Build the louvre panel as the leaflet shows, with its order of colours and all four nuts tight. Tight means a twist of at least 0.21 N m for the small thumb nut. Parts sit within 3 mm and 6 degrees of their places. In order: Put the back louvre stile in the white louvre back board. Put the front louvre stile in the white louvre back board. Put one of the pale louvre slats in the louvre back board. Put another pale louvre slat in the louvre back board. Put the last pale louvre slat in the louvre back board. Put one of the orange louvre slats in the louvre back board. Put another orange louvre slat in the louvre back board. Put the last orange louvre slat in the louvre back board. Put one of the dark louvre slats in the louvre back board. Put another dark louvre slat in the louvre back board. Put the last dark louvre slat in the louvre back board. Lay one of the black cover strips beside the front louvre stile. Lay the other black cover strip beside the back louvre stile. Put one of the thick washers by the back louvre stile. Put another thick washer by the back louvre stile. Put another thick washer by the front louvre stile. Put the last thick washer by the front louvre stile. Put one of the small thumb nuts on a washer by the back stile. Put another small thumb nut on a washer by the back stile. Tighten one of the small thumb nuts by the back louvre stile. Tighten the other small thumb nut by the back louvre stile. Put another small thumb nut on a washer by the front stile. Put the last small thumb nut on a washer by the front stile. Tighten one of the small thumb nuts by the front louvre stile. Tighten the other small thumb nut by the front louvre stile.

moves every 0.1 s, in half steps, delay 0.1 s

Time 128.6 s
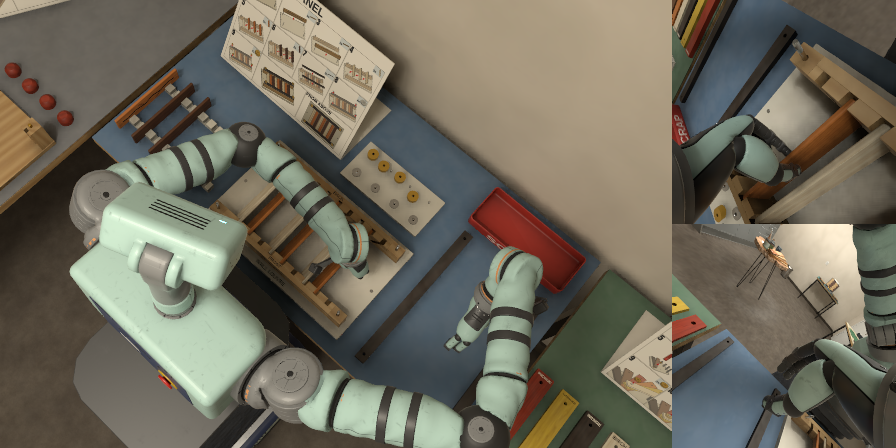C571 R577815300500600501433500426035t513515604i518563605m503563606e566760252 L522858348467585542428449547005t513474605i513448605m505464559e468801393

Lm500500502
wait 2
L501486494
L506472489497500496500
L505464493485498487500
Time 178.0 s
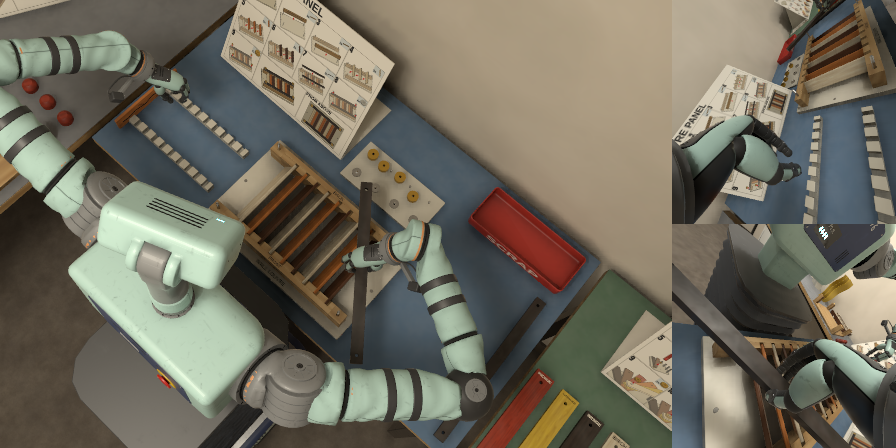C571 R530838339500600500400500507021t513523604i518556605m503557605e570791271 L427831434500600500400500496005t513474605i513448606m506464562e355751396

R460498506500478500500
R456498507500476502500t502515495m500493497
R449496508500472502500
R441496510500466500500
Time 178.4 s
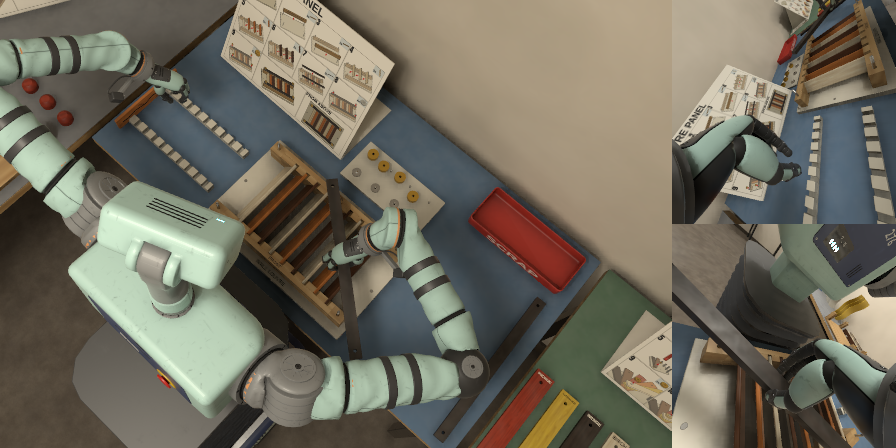C571 R521838341500600500401500488021t513523604i518556605m503557605e570793281 L427831434500600500400500496005t513474605i513448606m506464562e355751396

R437496511500464500500
R437496513500466500500
R439496510500466500500
R439496510502466502500
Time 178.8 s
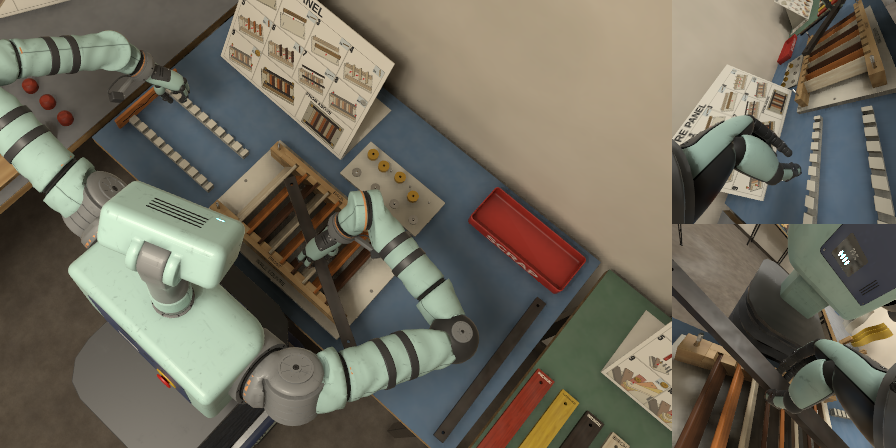C571 R506838344500600500408500460021t514523604i518556605m503556605e566794296 L427831434500600500400500496005t513474605i513448606m506464562e355751396

R439496510502466502500
R441498510500466500500
R444500507500468500500
R451502508500472502500
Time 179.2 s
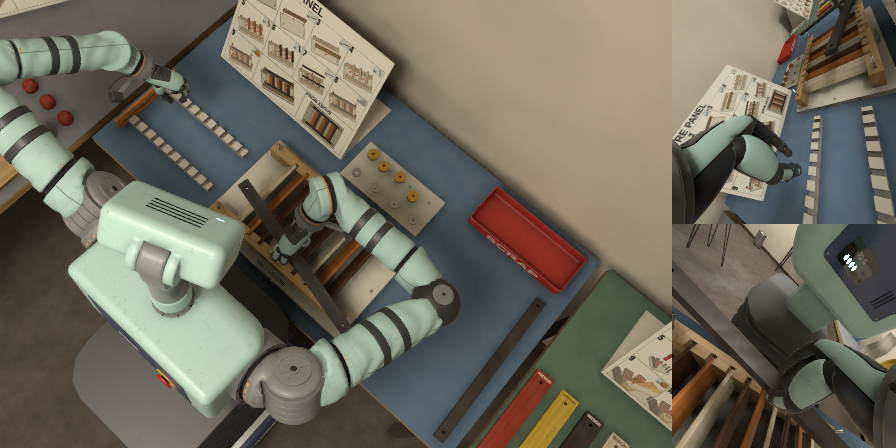C571 R492838347500600500423500437021t514523604i518556605m503556605e558793312 L427831434500600500400500496005t513474605i513448606m506464562e355751396

R468510504500482502500
R486518501502492500500
R497512496
R501502496
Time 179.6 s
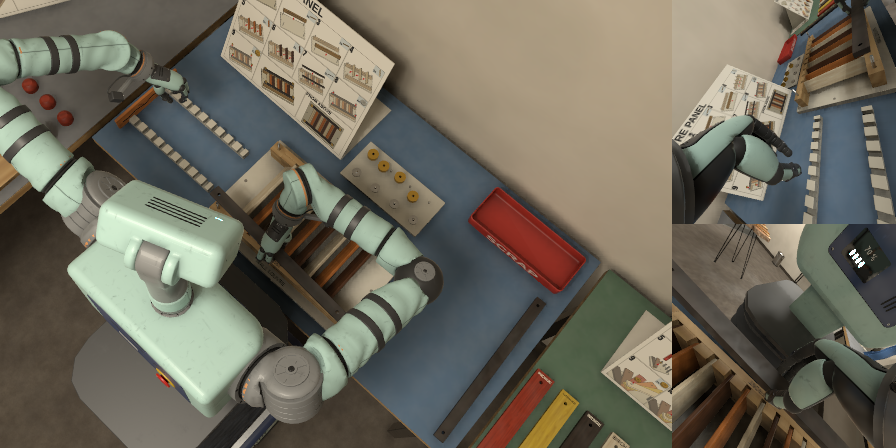C571 R485841349500600500433500426021t514523604i518556605m503556605e552794321 L427831434500600500400500496005t513474605i513448606m506464562e355751396

Rt500515496
hold
hold
R500498498
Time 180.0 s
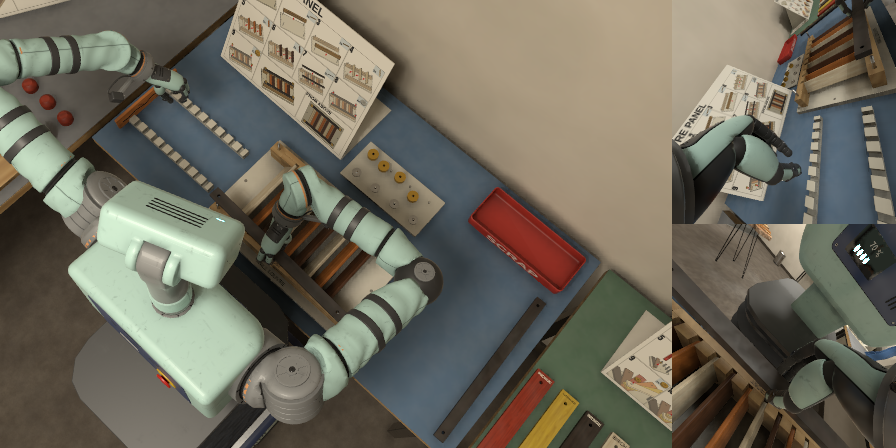C571 R485842348500600500433500426021t514523604i518556605m503556605e552794320 L427831434500600500400500496005t513474605i513448606m506464562e355751396

hold
R499500496498498500500
R499502496
R500502498498496500500
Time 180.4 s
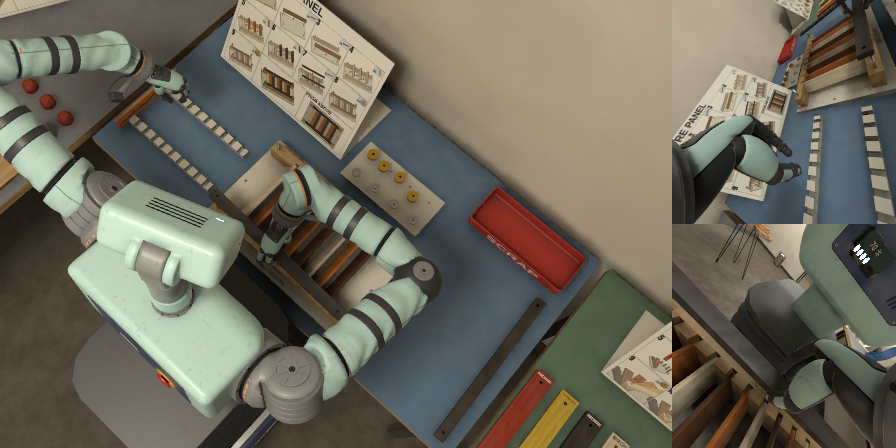C571 R485843348500600499433499425021t514523604i518556605m503556605e552794321 L427831434500600500400500496005t513474605i513448606m506464562e355751396

R500500498498496500500
R500500498498498500500
R499502496498498500500
hold
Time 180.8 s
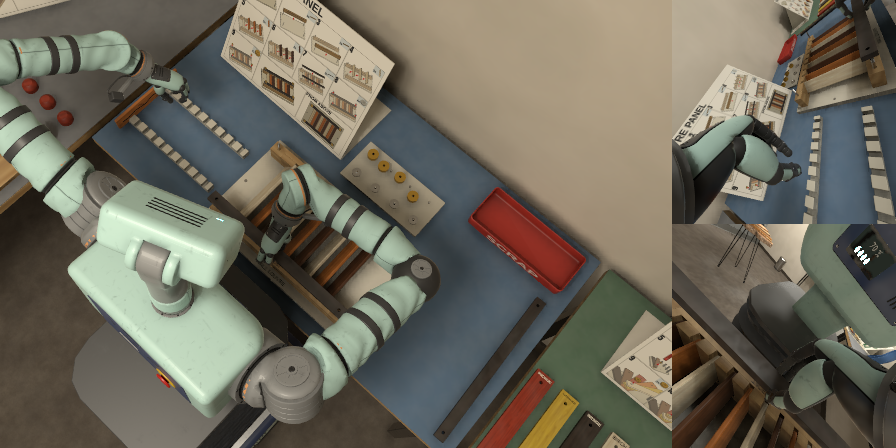C571 R484844349500600497435498424021t514523604i518556605m503556605e551794322 L427831434500600500400500496005t513474605i513448606m506464562e355751396

R500498498500498500500
Rt499516496
hold
hold
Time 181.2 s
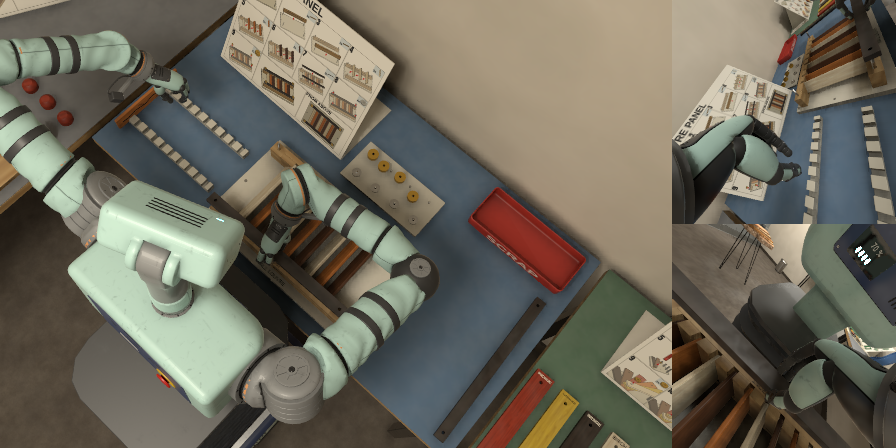C571 R484844349500600497436497423021t513523604i518556605m503556605e551794322 L427831434500600500400500496005t513474605i513448606m506464562e355751396

hold
hold
R501496496
hold
hold
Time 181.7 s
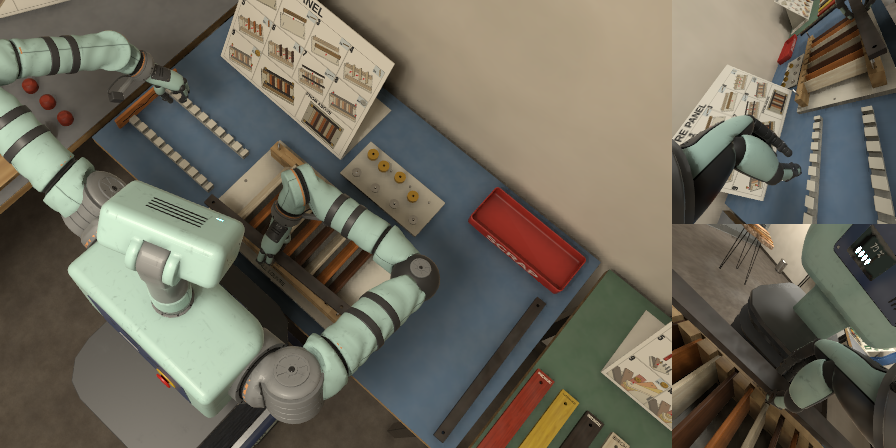C571 R485844348500600497436497423021t512523605i518556605m503556605e551794322 L427831434500600500400500496005t513474605i513448606m506464562e355751396

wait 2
Rt501516495i499492498
R499498496502502498500
hold
R499496496502504500500
R502496498502504500500
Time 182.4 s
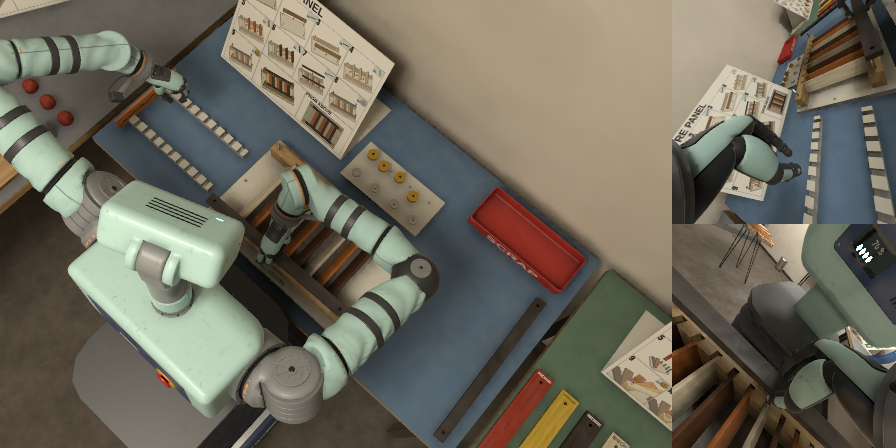C571 R484844348501600498435499424021t512523605i517557605m503557605e551794322 L427831434500600500400500496005t513474605i513448606m506464562e355751396

R502498498502502498500
R499498496502502498500
R499496496
R500496498500502500500
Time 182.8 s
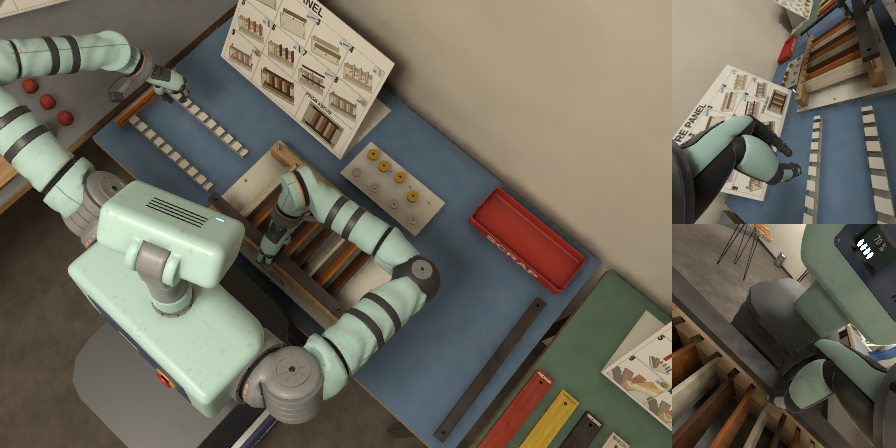C571 R485844348502600499433500426021t512523605i517557605m503557605e551794321 L427831434500600500400500496005t513474605i513448606m506464562e355751396

hold
hold
hold
hold
hold
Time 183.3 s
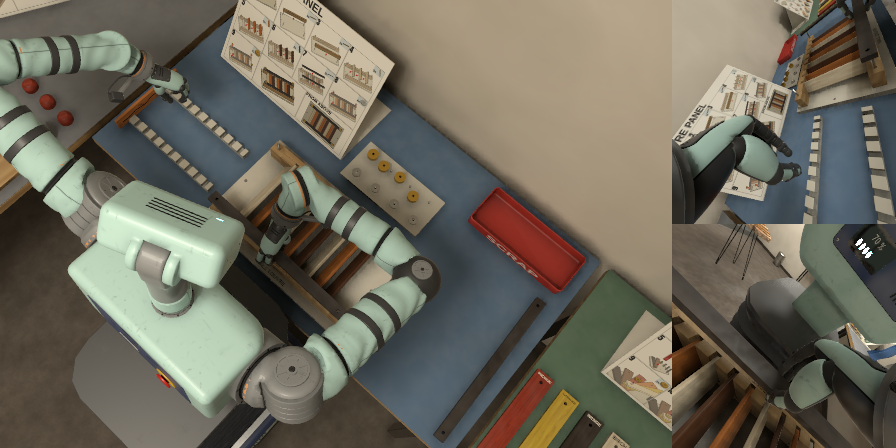C571 R485844348502600499433500426021t512523605i517557605m503557605e551795321 L427831434500600500400500496005t513474605i513448606m506464562e355751396

R501498496498498500500
hold
hold
R500500498
R500504498
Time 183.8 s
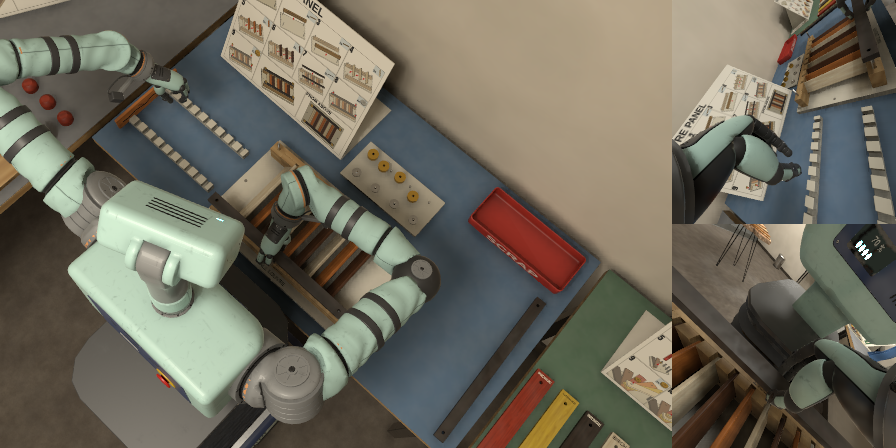C571 R485844348502600497433499425021t512523605i517557605m503557605e551794321 L427831434500600500400500496005t513474605i513448606m506464562e355751396

R500506498
R499506496
hold
R502498498
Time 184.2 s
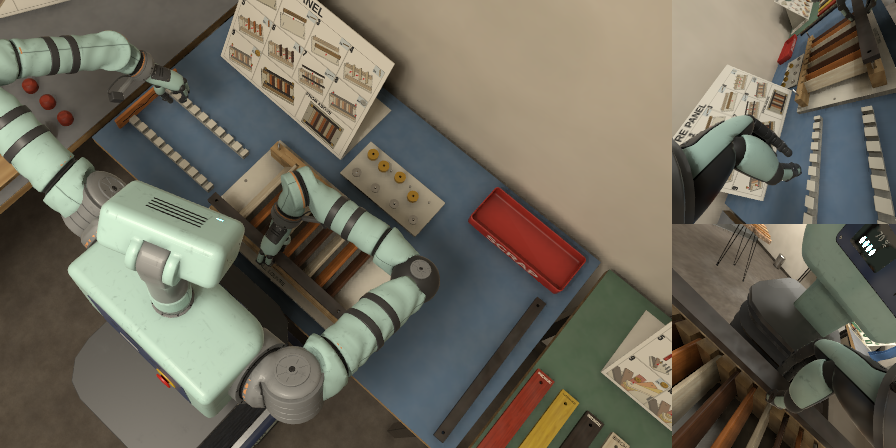C571 R485846348502600497433499425021t512523605i517557605m503557605e551795321 L427831434500600500400500496005t513474605i513448606m506464562e355751396

hold
hold
R499498496
R499502496
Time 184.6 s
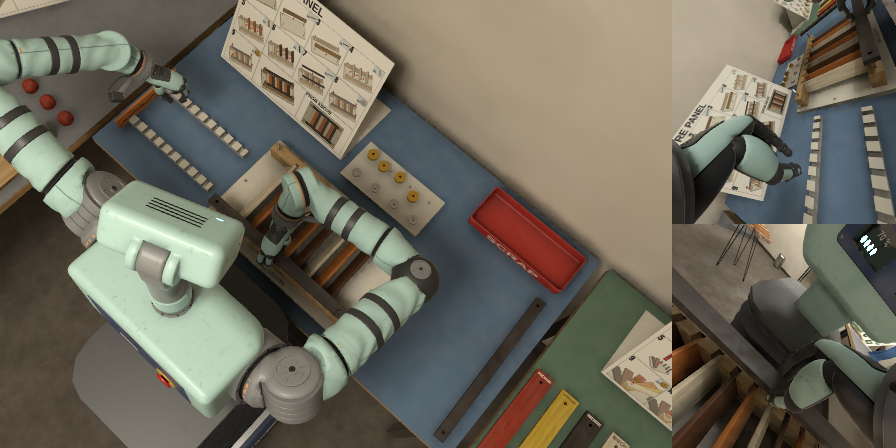C571 R485846348502600498433499425021t512523605i517557605m503557605e551795321 L427831434500600500400500496005t513474605i513448606m506464562e355751396

R500506498
R500508498
R502506498
R502506498
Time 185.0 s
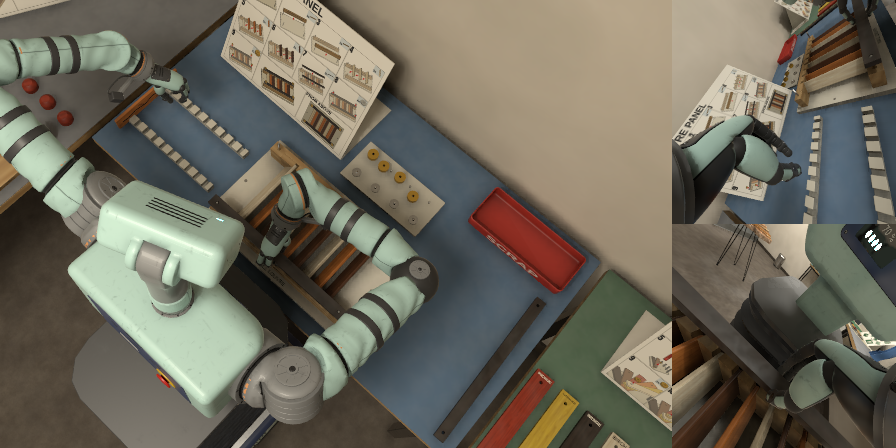C571 R485848348502600497433499425021t512523605i517557605m503557605e551796321 L427831434500600500400500496005t513474605i513448606m506464562e355751396

R500508498
R499508496
R499508496500498500500
R502508498
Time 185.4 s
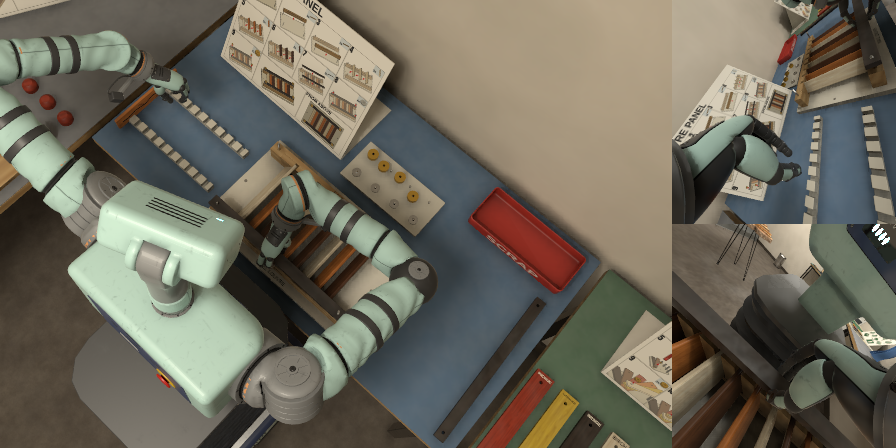C571 R485850348502600498433499425021t512523605i517557605m503557605e551797321 L427831434500600500400500496005t513474605i513448606m506464562e355751396

R502506498
R499506496
R499506496
R500504498
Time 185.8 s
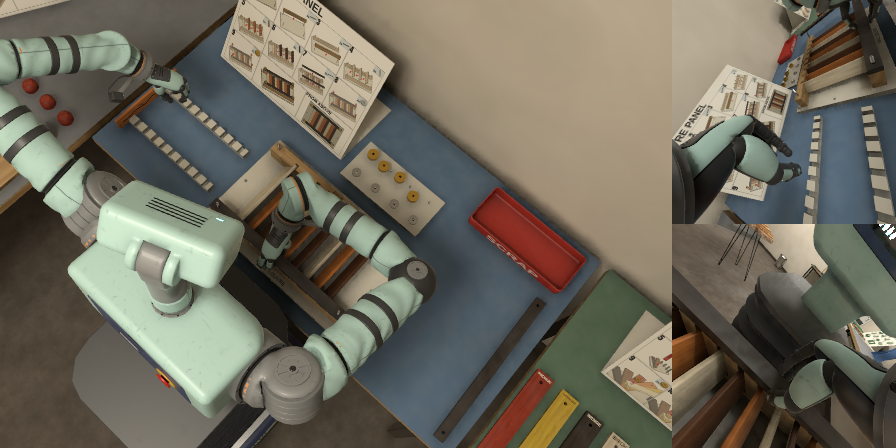C571 R485853348502600497434499425021t513523604i517557605m503557605e550798321 L427831434500600500400500496005t513474605i513448606m506464562e355751396

hold
hold
R500498498
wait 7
Rt501511497i500494498m500495498
Rt500503500i500498500m500498500
Rt500499500i500501500m500501500
Rt500499500i500501500m500501500
Rt500498500i500502500m500502500
Rt500498500i500503500m500503500
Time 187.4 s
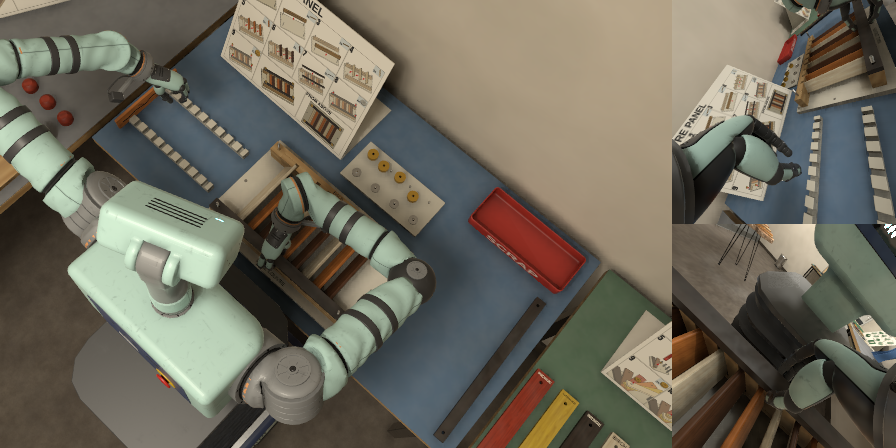C571 R485853348502600497434499425024t513521605i517558605m503558605e550799321 L427831434500600500400500496005t513474605i513448606m506464562e355751396

Rt500494500i500506500m500506500
Ri500504500m500504500
Rt500496500
hold
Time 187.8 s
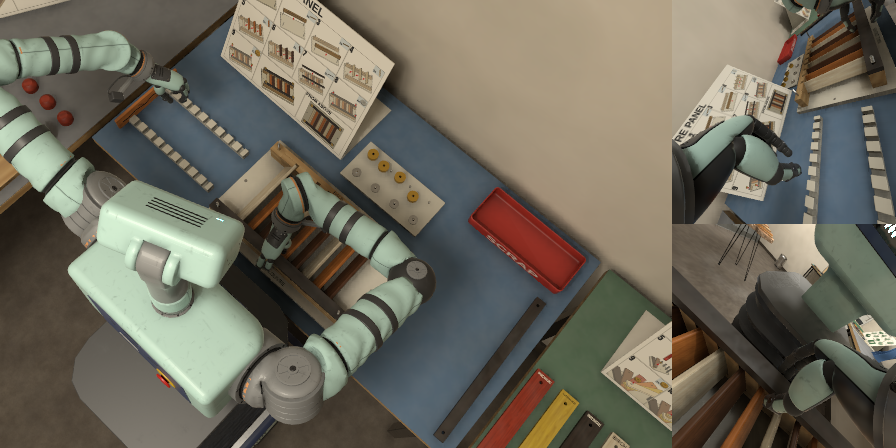C571 R485853348502600497434499425034t513516605i517563605m503563605e550799321 L427831434500600500400500496005t513474605i513448606m506464562e355751396

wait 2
R502480498502500502500
R503462495
R518446488502494502500
R536436478502486502500
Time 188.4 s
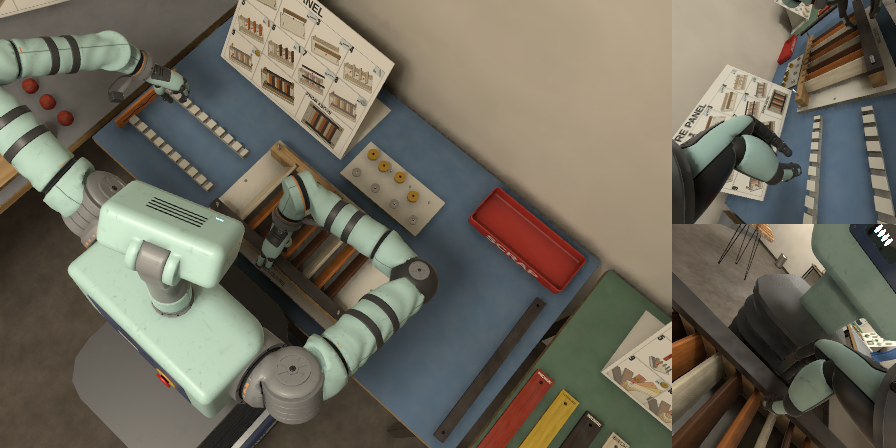C571 R485849348501600498434500425035t512516605i517563605m503563605e551797321 L427831434500600500400500496005t513474605i513448606m506464562e355751396

R561454467502478502500
R583480457500468502500
R594494452500464500500
R596498452500464498500
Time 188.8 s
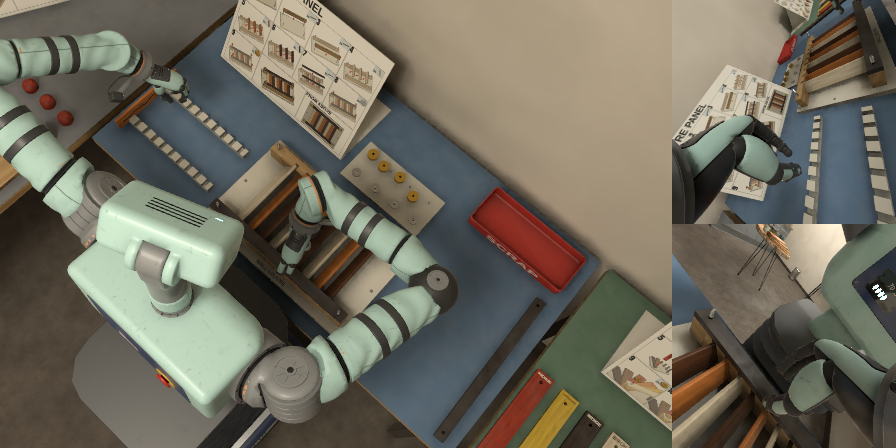C571 R498840342500600501448500415035t512516605i517563605m503563605e559786313 L427831434500600500400500496005t513474605i513448606m506464562e355751396

R594498452498464498500
R594498450498462498500
R596498450500462498500
R596498450500464498500
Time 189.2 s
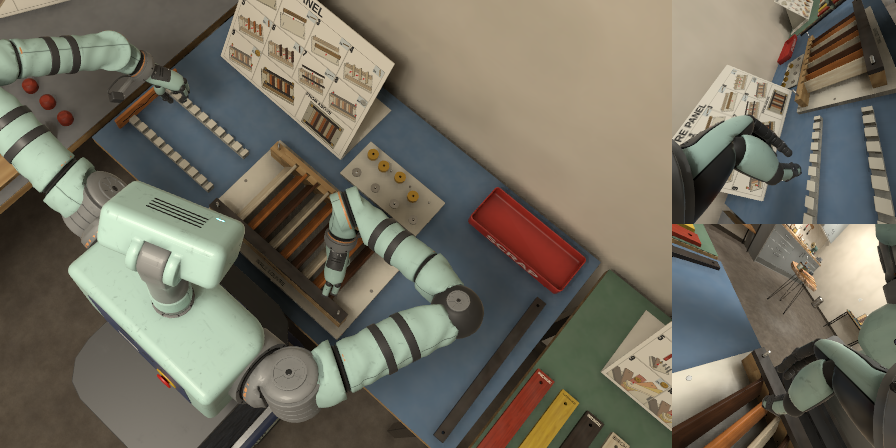C571 R519840332499600501473501404035t512516605i517563605m503563605e565775301 L427831434500600500400500496005t513474605i513448606m506464562e355751396

R596498450498464498500
R596498450498462498500
R596498452500462498500
R596498452500464498500
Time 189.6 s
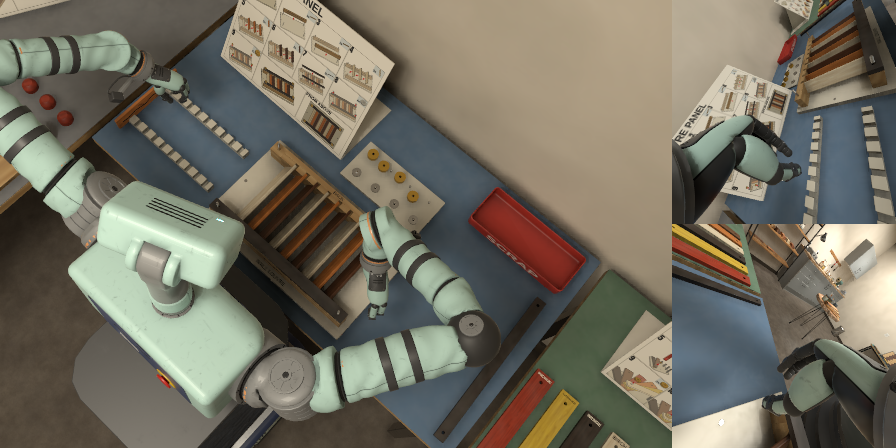C571 R540840322499600500501500400035t512516605i517563605m503563605e568764288 L427831434500600500400500496005t513474605i513448606m506464562e355751396

R596498450500464498500
R596498450499462496500
R596498450499462496500
R596498452500464498500
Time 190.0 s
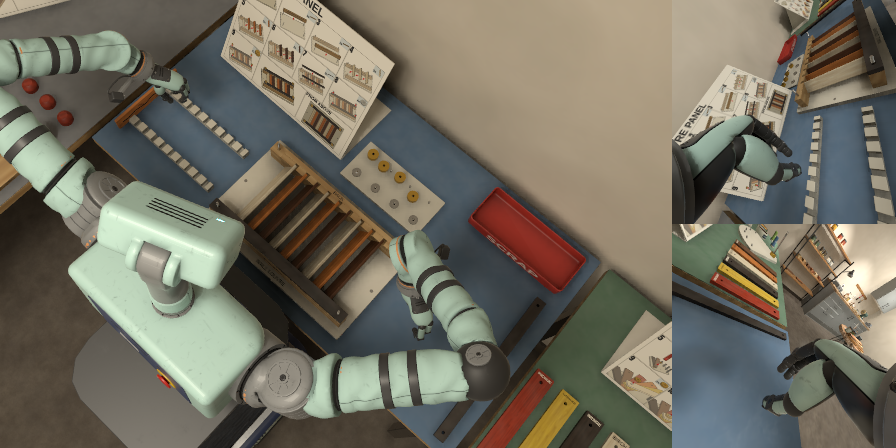C571 R561840311499600500528501404035t512516605i517563605m503563605e568757274 L427831434500600500400500496005t513474605i513448606m506464562e355751396

R596498452500464498500
R596498450499462496500
R596498450499462496500
R596502450500464498500
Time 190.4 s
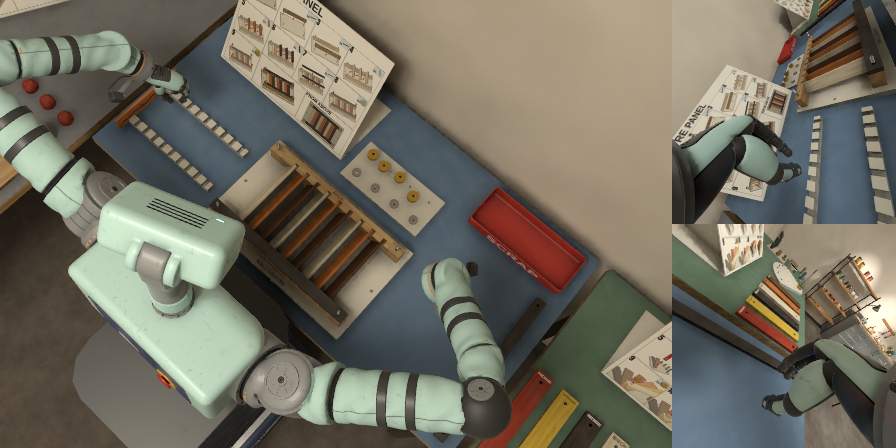C571 R583840301499600500554501416035t512516605i517563605m503563605e566754260 L427831434500600500400500496005t513474605i513448606m506464562e355751396

R588516453500466498500
R576532460502470498500
R550552474502480498500
R527564484500490498500
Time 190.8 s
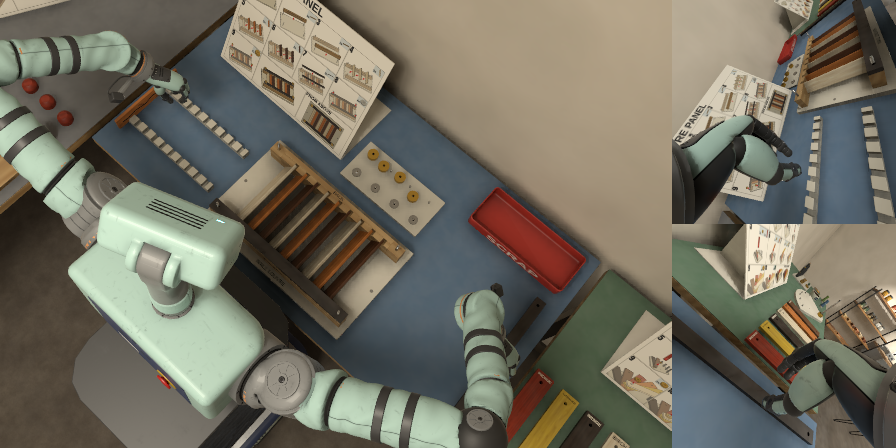C571 R602844292499600500573501432035t512516605i517563605m503563605e564757251 L427831434500600500400500496005t513474605i513448606m506464562e355751396

R513556491500496498500
R504540497
R498520498
hold
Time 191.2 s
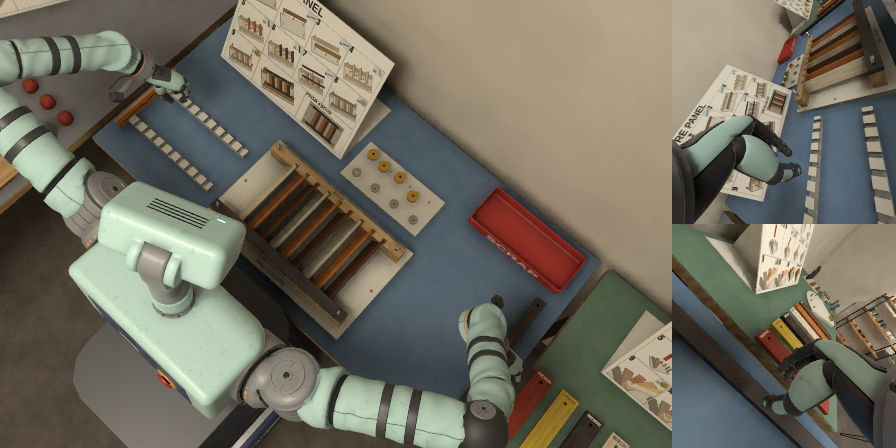C571 R606856290499600500576501435035t512516605i517563605m503563605e567762254 L427831434500600500400500496005t513474605i513448606m506464562e355751396

hold
R500498498
hold
hold
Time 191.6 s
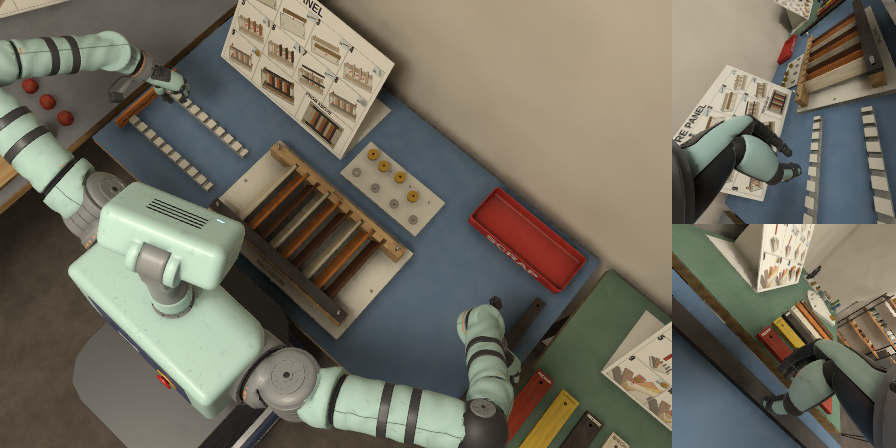C571 R605857290499600500576500435035t512516605i517563605m503563605e567763255 L427831434500600500400500496005t513474605i513448606m506464562e355751396

hold
R498498500
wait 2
R500496498
hold
R498504498
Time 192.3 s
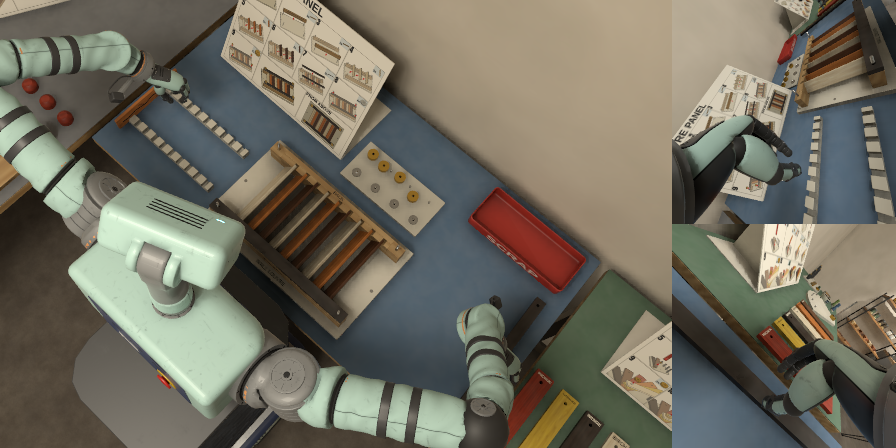C571 R605857291499600500576500435035t512516605i517563605m503563605e567763255 L427831434500600500400500496005t513474605i513448606m506464562e355751396

R498516498
R498526498
R498534498
R500534498
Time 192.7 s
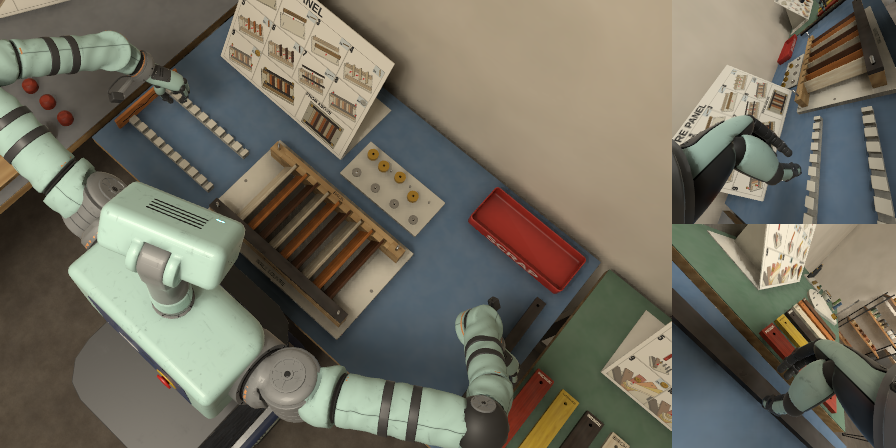C571 R605861290499600500576500435035t512516605i517563605m503563605e568765256 L427831434500600500400500496005t513474605i513448606m506464562e355751396

R500528498
R498518498
R497506496
hold
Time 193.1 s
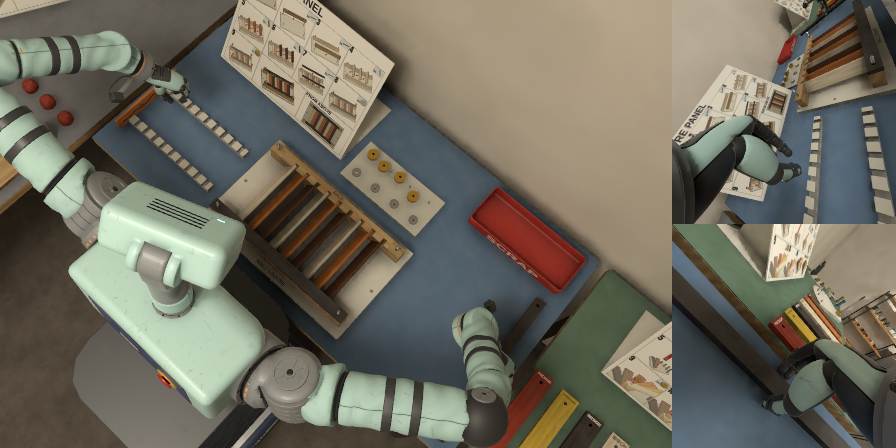C571 R605868291499600500576500435035t512516605i517563605m503563605e569769259 L427831434500600500400500496005t513474605i513448606m506464562e355751396

hold
Rt500505500i500497500m501497500
Rt500507500i500495500m501495500
Ri500495500m500495500
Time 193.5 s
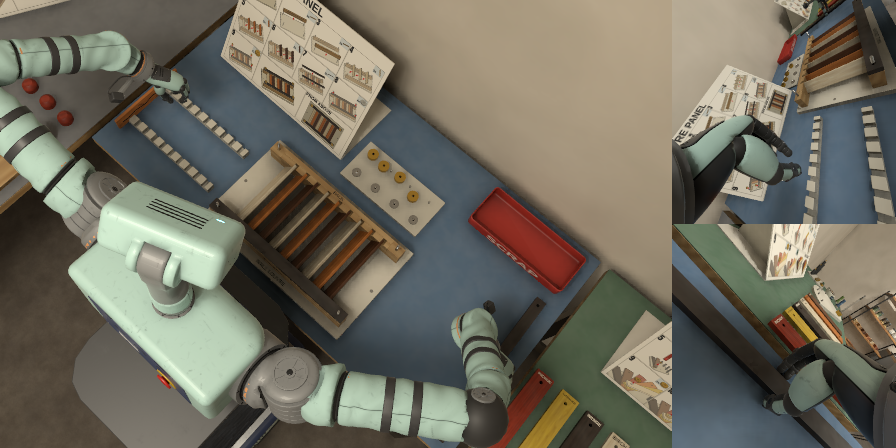C571 R605868290499600500576500435032t513517605i517562605m503562605e569769259 L427831434500600500400500496005t513474605i513448606m506464562e355751396

Rt500506500i500495500m500495500
Rt500501500i500495500m500495500
Ri500497500m500499500
Rt501507498i500496499m500498499
Rt501514496i500494498m500497498
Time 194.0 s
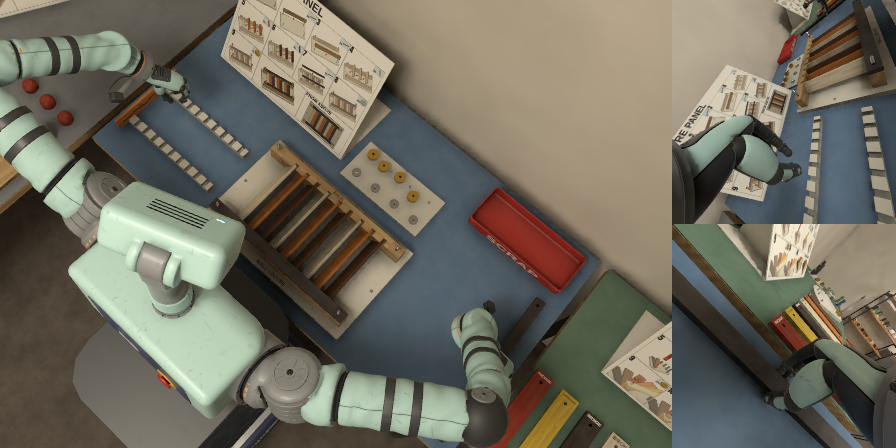C571 R605868290499600500576500435024t512520605i517557606m503557606e569769259 L427831434500600500400500496005t513474605i513448606m506464562e355751396

Rt502519494i500491497m500495498
Rt501517495i500490497
Ri500489497m500494498
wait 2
R500480500
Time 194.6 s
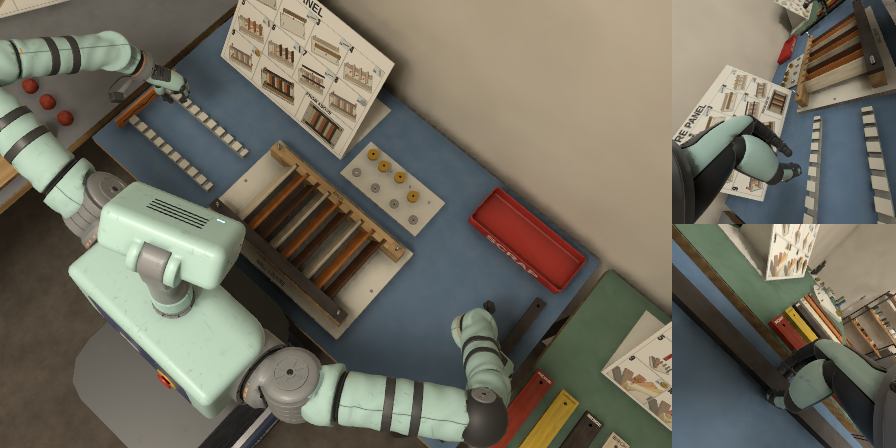C571 R605868290499600500576500435021t513523604i518557605m503557605e569769259 L427831434500600500400500496005t513474605i513448606m506464562e355751396

R500460500
R498434498
R496412501500498498500
R488402511500494498500
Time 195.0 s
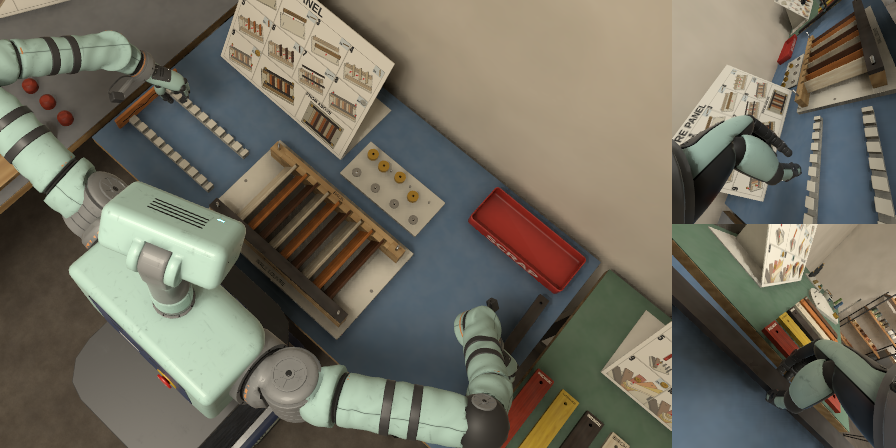C571 R605860290500600500576500435021t512523604i518556605m503557605e568764256 L427831434500600500400500496005t513474605i513448606m506464562e355751396

R475406526500488500500
R458428545500480502500e489468496
R443452563500472502500e497474517
R435474572498466500500
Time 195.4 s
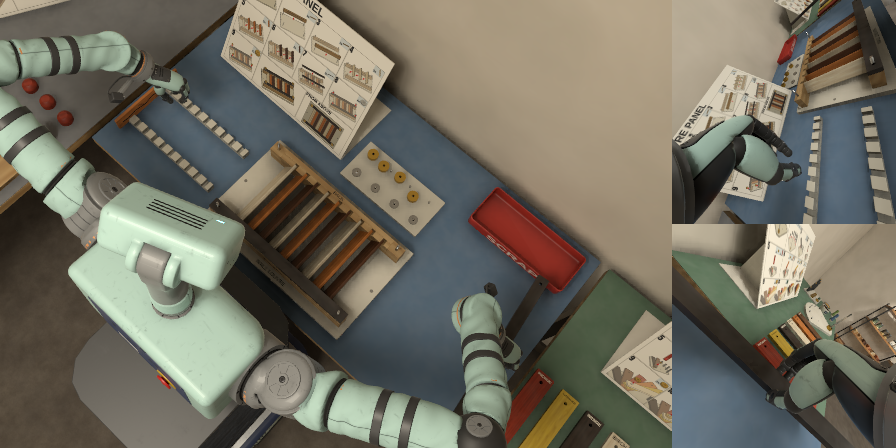C571 R600841296500600501582500443021t512523604i518556605m503557605e564756250 L427831434500600500400500496005t513474605i513448606m506464562e355751396

R431490573498464500500
R432496575500464500500
R430496576502466500500
R429496574500466502500
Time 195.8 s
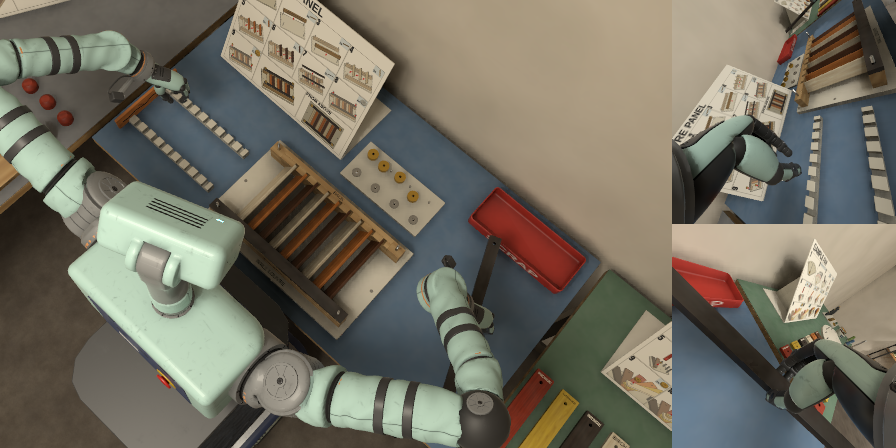C571 R585838313501600500594499467021t512523604i518556605m503557605e565753259 L427831434500600500400500496005t513474605i513448606m506464562e355751396

R429496574500464502500
R430498576502464502500
R430498576502464502500
R431496573500464502500
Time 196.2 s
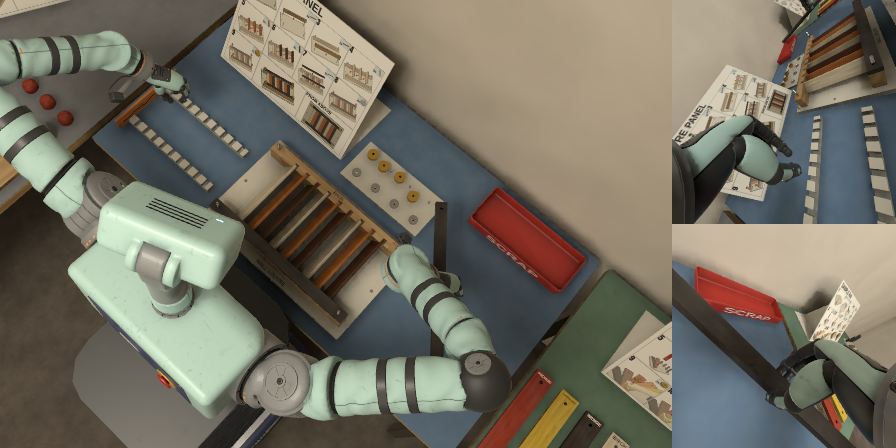C571 R569838330501600500600499493021t512523604i518556605m503557605e566752274 L427831434500600500400500496005t513474605i513448606m506464562e355751396

R431496573500464500500e487494578
R429498574502466500500
R430496576502466502500
R431496573500464502500
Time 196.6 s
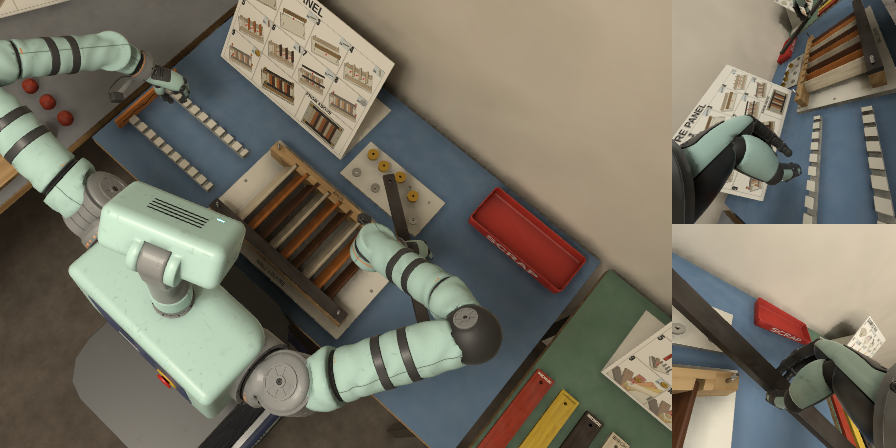C571 R554838347501600500598499520021t512523604i518556605m503557605e564751291 L427831434500600500400500496005t513474605i513448606m506464562e355751396

R431496573500464502500t503516495
R431496573502464502500
R433496573502464500500
R433496573502464500500
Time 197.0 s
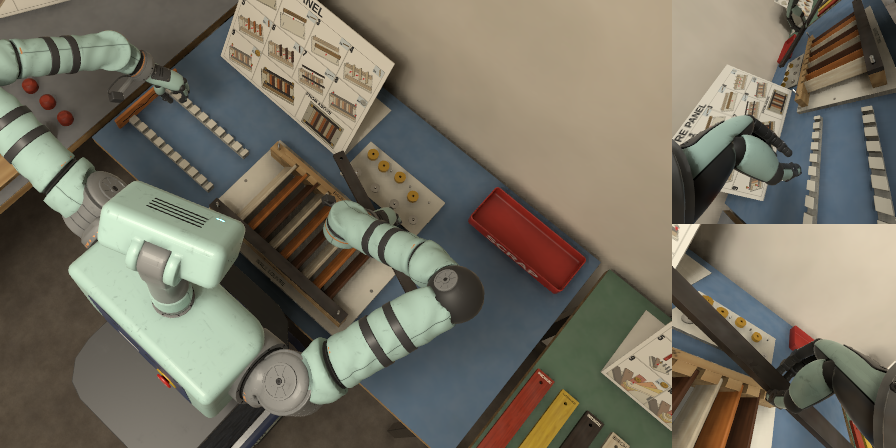C571 R538838364500600500589500546021t513523604i518557605m503557605e558752307 L427831434500600500400500496005t513474605i513448606m506464562e355751396

R433496573502466502500
R438498568502468502500
R446502558502470502500
R467510537502482502500
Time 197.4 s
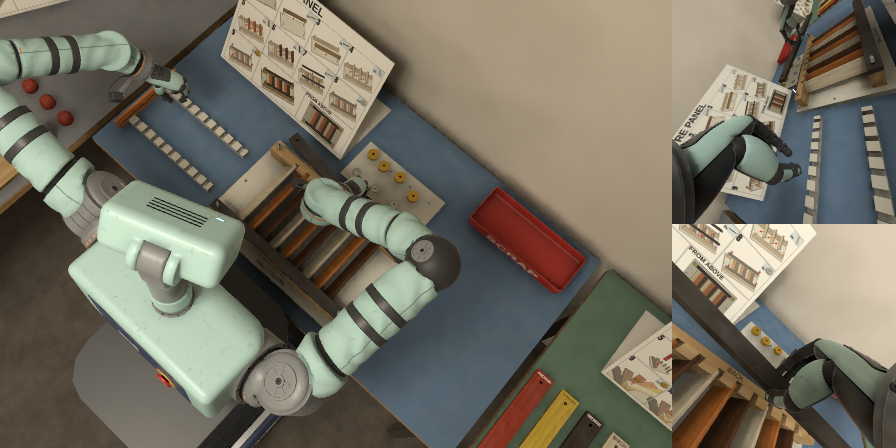C571 R523838380501600500574500568021t514523604i518557605m503557605e550754319 L427831434500600500400500496005t513474605i513448606m506464562e355751396

R485518517502492502500
R496512503
Rt500516495
hold
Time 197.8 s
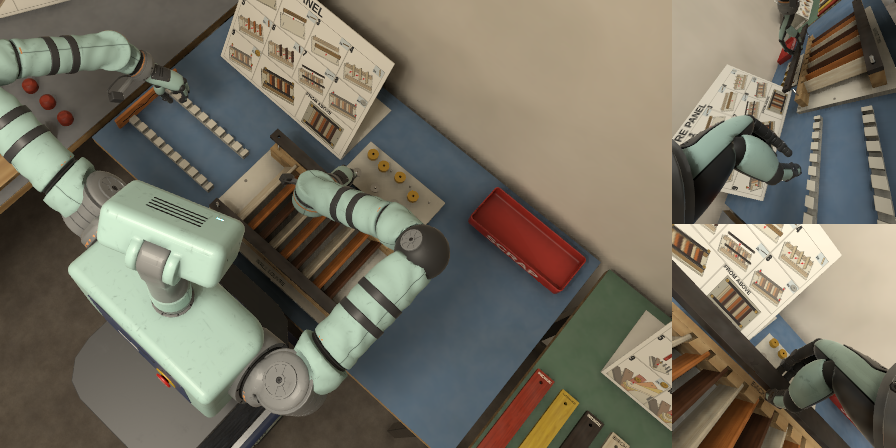C571 R518842386500600500567500574021t514523604i518557605m503557605e548758324 L427831434500600500400500496005t513474605i513448606m506464562e355751396

hold
hold
hold
hold
hold
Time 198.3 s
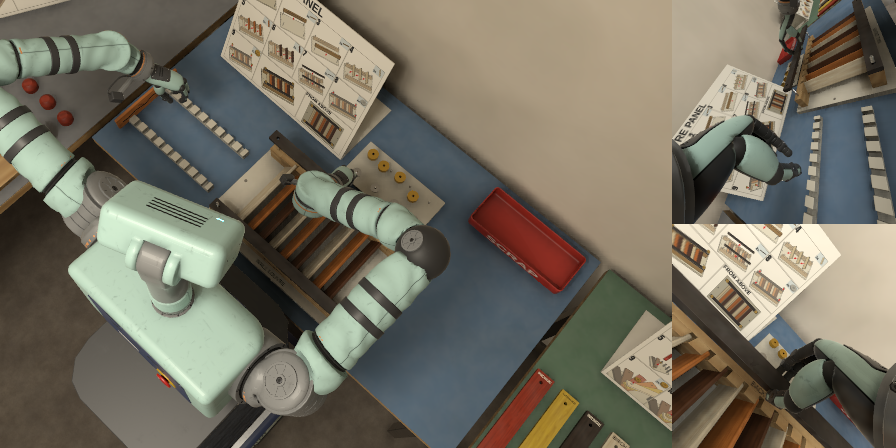C571 R518842385500600500567500574021t513523604i518556605m503557605e548758324 L427831434500600500400500496005t513474605i513448606m506464562e355751396

R501496496
hold
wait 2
R499504496
R499508496
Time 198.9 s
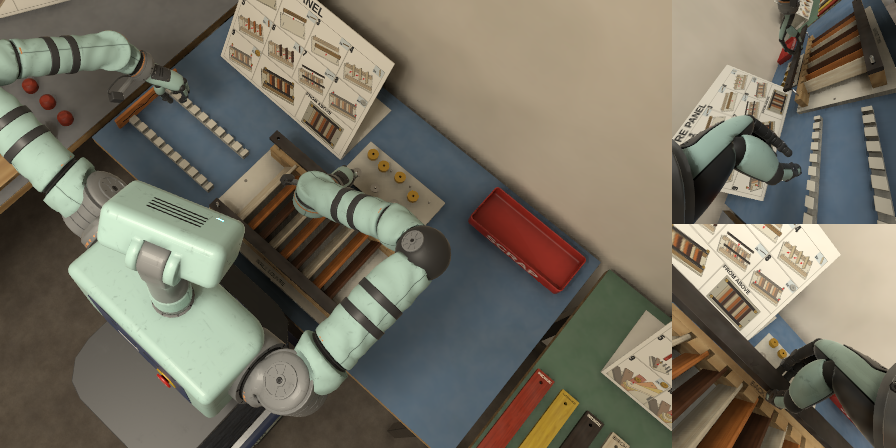C571 R518842385500600501567500574021t513523604i518556605m503557605e548758323 L427831434500600500400500496005t513474605i513448606m506464562e355751396

R501510496500498498500
R501510496
R499508496
R499506496
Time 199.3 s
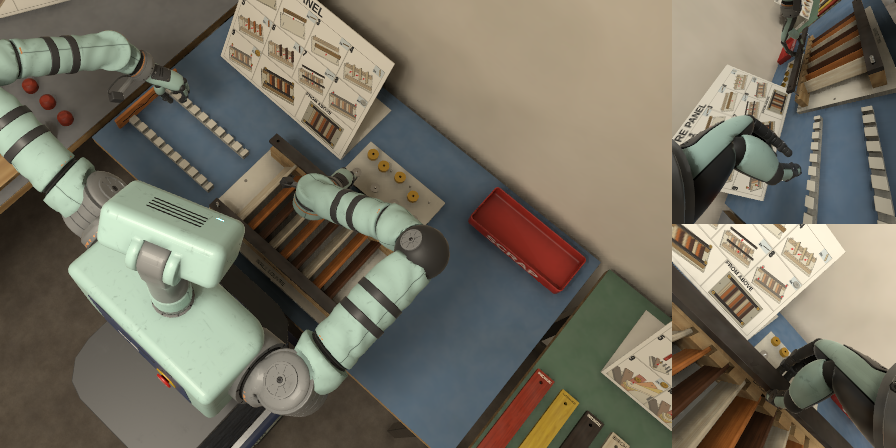C571 R518845385501600500567499574021t513523604i518556605m503557605e548759324 L427831434500600500400500496005t513474605i513448606m506464562e355751396

R502504498
hold
hold
hold
